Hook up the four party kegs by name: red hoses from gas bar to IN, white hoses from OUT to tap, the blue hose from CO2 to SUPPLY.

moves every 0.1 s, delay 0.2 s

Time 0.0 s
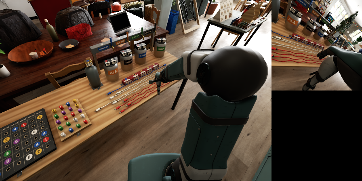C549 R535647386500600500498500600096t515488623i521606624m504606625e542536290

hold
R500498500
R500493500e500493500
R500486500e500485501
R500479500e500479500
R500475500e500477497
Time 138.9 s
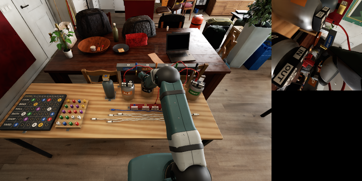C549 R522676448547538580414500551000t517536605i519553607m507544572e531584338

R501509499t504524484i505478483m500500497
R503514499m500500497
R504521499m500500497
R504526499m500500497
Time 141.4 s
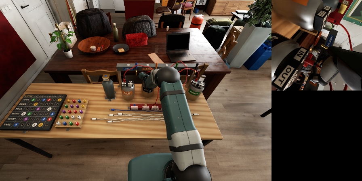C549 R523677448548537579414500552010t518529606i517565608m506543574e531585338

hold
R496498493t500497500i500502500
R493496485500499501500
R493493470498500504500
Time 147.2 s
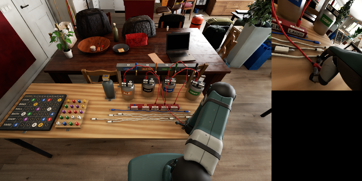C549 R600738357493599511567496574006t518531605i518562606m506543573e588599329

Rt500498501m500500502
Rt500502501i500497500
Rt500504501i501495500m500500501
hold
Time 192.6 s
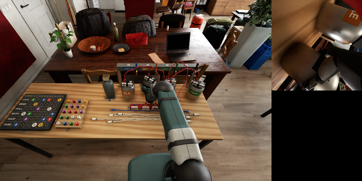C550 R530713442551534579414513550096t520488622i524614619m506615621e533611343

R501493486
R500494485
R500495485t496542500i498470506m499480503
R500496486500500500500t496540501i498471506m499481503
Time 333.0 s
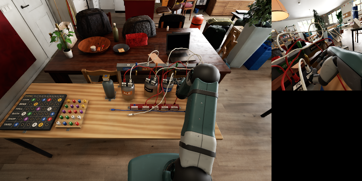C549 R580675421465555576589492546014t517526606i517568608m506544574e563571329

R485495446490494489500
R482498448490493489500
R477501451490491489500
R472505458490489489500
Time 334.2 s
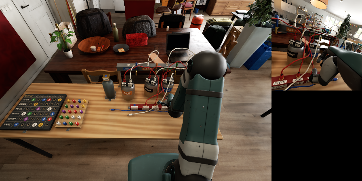C549 R546686381473590534548481586014t517526606i517568608m506544574e548558322

R458521502496483492500
R459521501496483492500
R459521501496483492500
R459522501496483492500
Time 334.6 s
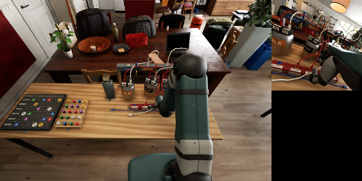C549 R530695381478595522523483596014t517526606i517568608m506544574e539564327

R459521501496483492500
R459521501496482491500
R458521500497482492500
R458521500498483492500
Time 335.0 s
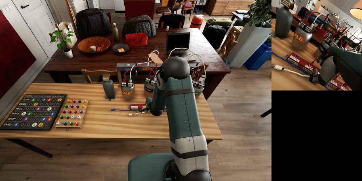C549 R516703381485598513500487599014t517526606i517568608m506544574e529570330

R459522500498483492500
R462525500498484493500
R467529500498486494500
R475532500499490495500
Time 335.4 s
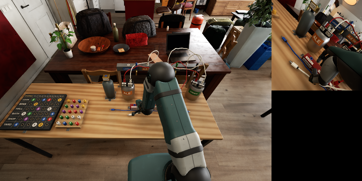C549 R500712381495600507474492596014t517526606i517568608m506544574e518578332

R484533499499493497500
R491529499
R497522500
R499514500
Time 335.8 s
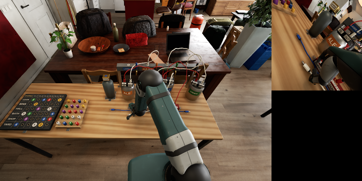C549 R491726381500600504461496592014t517526606i517568608m506544574e513589335

hold
hold
hold
hold
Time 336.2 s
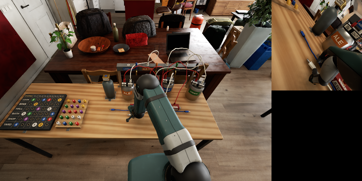C549 R490731381500600505461496592014t517526606i517568608m506544574e512593336

R500508502t500501500i500499500
R499515504
R499518503
R499515501
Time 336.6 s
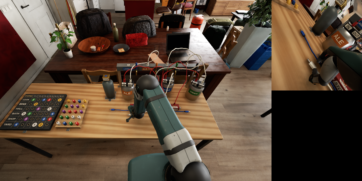C549 R490735382500600505461496592013t517527606i517567608m506544574e512596337

R500509500
hold
hold
hold
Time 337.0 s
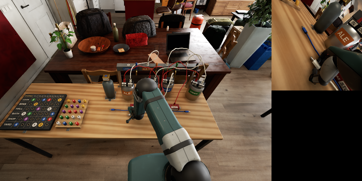C549 R490738382500600505461496592013t518527606i517567608m506544574e511600337

Rt500504500i500495500
hold
Rt500504500i501495500
Ri501495500
Rt500502500i501495500
Rt500498500i500497500
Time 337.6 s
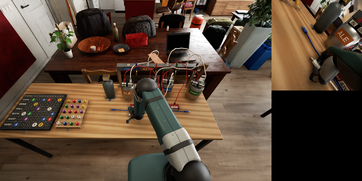C549 R490738382500600505461496592006t518531606i518561608m506544574e511600337

Rt501507496i501492495m500500498
Rt502517491i503484489m500500497
Rt503524486i505479484m500500497
Ri505480486m500500497
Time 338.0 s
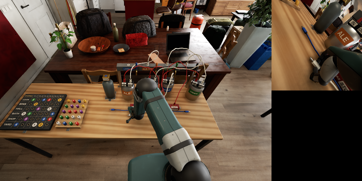C549 R490738382500600505461496592003t518533605i519558607m506544573e511600337

R500497500t503523486i504478485m500500497
R500492500t503523487m500500497
R500488500m500500497
R500487500i505477484m500500497
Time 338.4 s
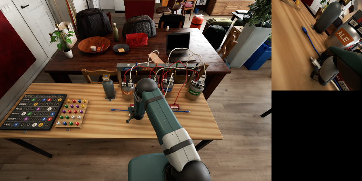C549 R490737382500600505461496592001t518535605i519558607m506544569e511599337

R500489500
Rm500500497
R500498500
hold
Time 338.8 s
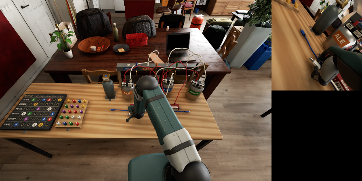C549 R490732382500600505461496592001t517535605i518558607m506544566e512595336

Rm500501498
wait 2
R500492500502499500500
R500483500503497499500
R500468499506493497500
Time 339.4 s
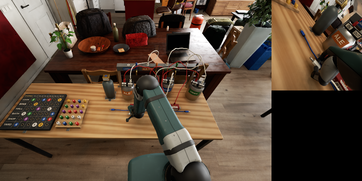C549 R490732382500600505461496592001t517535605i518558607m506545563e512594336

R499456499509490495500
R499448499511489494500
R499445499512489494500
R499444500512489493500
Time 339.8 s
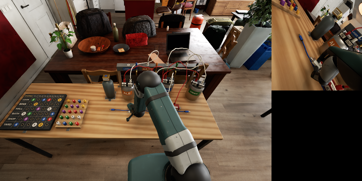C549 R490715382505598518449487585001t517535605i518558607m506545563e513580331

R498445501512489493500
R498445503512490493500
R498445504512490492500
R498446505512490492500
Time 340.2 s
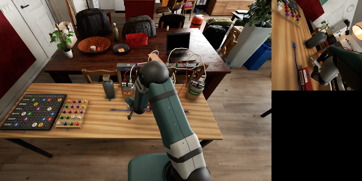C549 R489691383510593536435479573001t517535605i518558607m506545563e516563321

R498446505512491492500
R498445506513491492500
R498446508514492491500
R498450514514492491500
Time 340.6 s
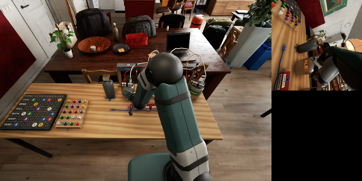C549 R489671385514585551425475561001t517535605i518558607m506545563e521549308

R498454520514493490500
R497459527515494490500
R497465533516494489500
R497472540516495489500
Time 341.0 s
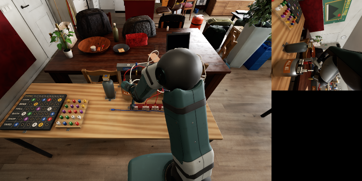C549 R488650393518570569415475547001t517535605i518558607m506545563e524543300

R497479546515497489500
R497486551515498490500
R497492554514498490500
R496496555514499489500
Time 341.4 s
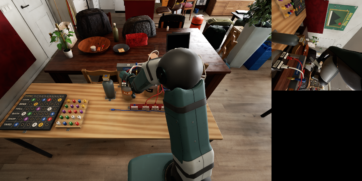C549 R486637413523547585409481536001t517535605i518558607m506545563e523547307

R496499555514499489500
R497502555514500489500
R497506555514500489500
R497511555514500489500
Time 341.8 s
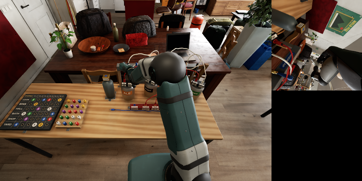C549 R485635437528526592406489532001t517535605i518558607m506545563e520560320

R497516554513501489500
R497521551512501489500
R496524545511501490500
R497527532509501493500
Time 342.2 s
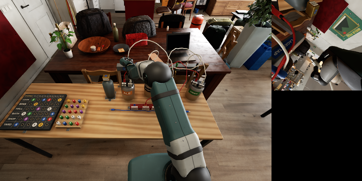C549 R485639457532506595405497532001t517535605i518558607m506545563e518582334

R498528519506501496500
R498524508503500498500
R499518502
R499510500
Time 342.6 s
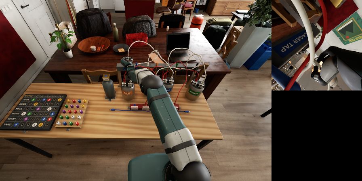C549 R484650469533492594406503533001t517535605i518558607m506545563e517601339

hold
hold
hold
hold
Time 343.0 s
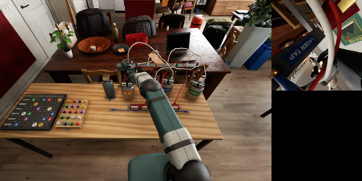C549 R484653469533492594406503533001t517535605i518558607m506545563e516604340

R501504500
R502507500
R502509500
R501509500500500500500
R499508499501500500500
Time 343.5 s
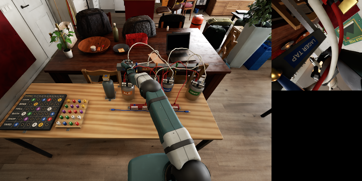C549 R484655469533492594406503533001t517535605i518558607m506545563e517605340

R499505499502500499500
R499508499
R500512499
R500512499
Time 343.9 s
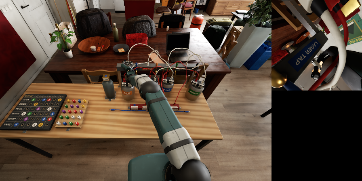C549 R484657469533490594406503533001t516535605i518558607m506545563e516608341

hold
hold
Rt507522485
Rt505517490i504481488
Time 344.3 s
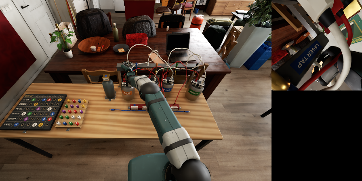C549 R484659469533490594406503533001t515535605i518559608m506545563e516610341

R500503500t501506497i501493497
R500500500498500500500t499499500i500501500
R500497500493500503500t500497500i500503500
R500493500488500505500t500495500i500504499
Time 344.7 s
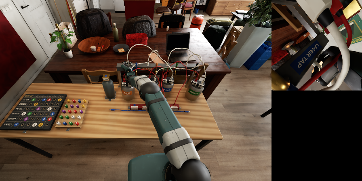C549 R484659469533493594406503533004t515534606i518560609m506545563e516609340

R501488500485501507500
R502485500484501507500
R502487501484502507500t501500500i500502500m500499504
R501491501485502507500m500499506
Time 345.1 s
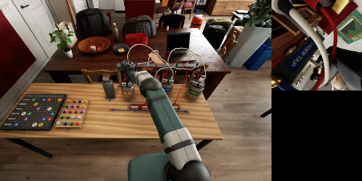C549 R484656469533513594406501533009t515529606i518563608m506545563e517599339

R500495500490502504500t502500500m500500506
Rm500500506
R500501500499500500500m500500506
hold
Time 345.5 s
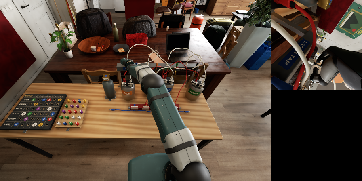C549 R484654469534528590406501535010t517530606i518565608m506544570e517594338

hold
Rt500503501i500497500
R500501500t500504501i500495500
R500502500t500504500i500495500
Rt500503500i500495500
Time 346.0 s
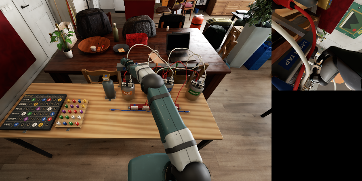C549 R484654469534528590406501535008t517531606i518564608m506544574e517595338

Ri500495500
Rt500502500i500495500
Rt500497500i500495500
Ri501495500
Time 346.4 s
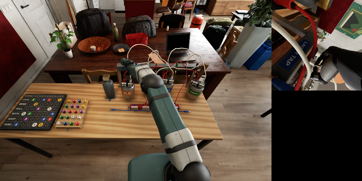C549 R484654469534528590406501535001t517535607i518558608m506544574e517595338

Rt501503498i501495497
R500501500t502515492i503488491m500500498
R501503500t503524486i504481485m500500497
R501506499m500500497
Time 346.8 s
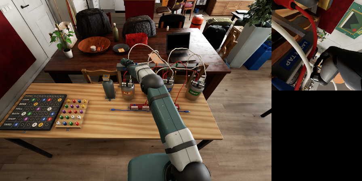C549 R484654469534528590406501535000t517535605i519553607m506544573e517595338

R501510499t504523486i505480485m500500497
R501515500t504523485i505479484m500500497
R501522501i505478483m500500497
R501527501m500500497
